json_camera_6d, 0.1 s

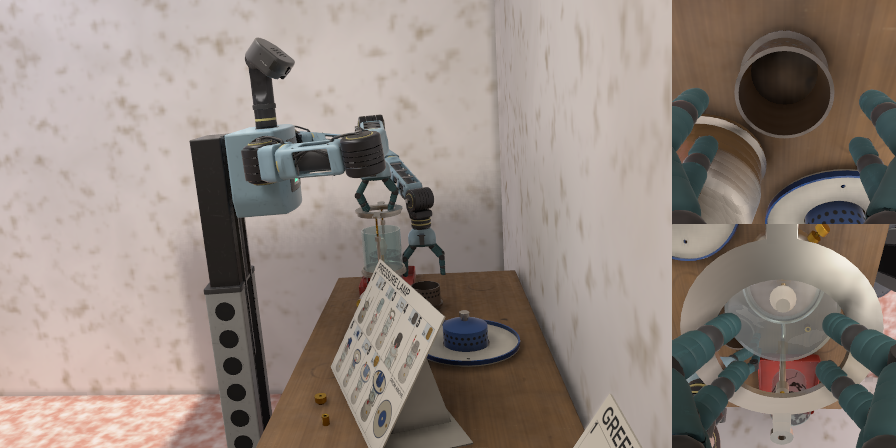R 117 -47 1675, 10 97 21, -99 7 14, 51, tips 19 -35 131, 19 32 131, -19 31 131, -19 -33 131. L 270 140 1838, 9 97 22, 99 -6 -16, 96, tips 19 56 131, 19 -56 131, -19 -56 131, -19 56 131. Base. Camera 1414, -9 -97 -21
{"right": {"position": [0.117, -0.047, 1.675], "rotation": [-0.122, 0.225, -0.967, -0.988, 0.069, 0.140], "gripper": 0.051, "thumb": [0.019, -0.035, 0.131], "index": [0.019, 0.032, 0.131], "middle": [-0.019, 0.031, 0.131], "ring": [-0.019, -0.033, 0.131]}, "left": {"position": [0.270, 0.140, 1.838], "rotation": [0.142, -0.227, 0.963, 0.985, -0.059, -0.160], "gripper": 0.096, "thumb": [0.019, 0.056, 0.131], "index": [0.019, -0.056, 0.131], "middle": [-0.019, -0.056, 0.131], "ring": [-0.019, 0.056, 0.131]}, "base": [0.000, 0.000, 0.000]}

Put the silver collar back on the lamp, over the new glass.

{"right": {"position": [0.120, -0.028, 1.679], "rotation": [-0.122, 0.225, -0.967, -0.988, 0.068, 0.141], "gripper": 0.111, "thumb": [0.021, -0.070, 0.125], "index": [0.019, 0.080, 0.120], "middle": [-0.019, 0.079, 0.120], "ring": [-0.019, -0.079, 0.120]}, "left": {"position": [0.270, 0.140, 1.838], "rotation": [0.142, -0.227, 0.963, 0.985, -0.059, -0.160], "gripper": 0.096, "thumb": [0.019, 0.056, 0.131], "index": [0.019, -0.056, 0.132], "middle": [-0.019, -0.057, 0.131], "ring": [-0.019, 0.057, 0.131]}, "base": [0.000, 0.000, 0.000]}
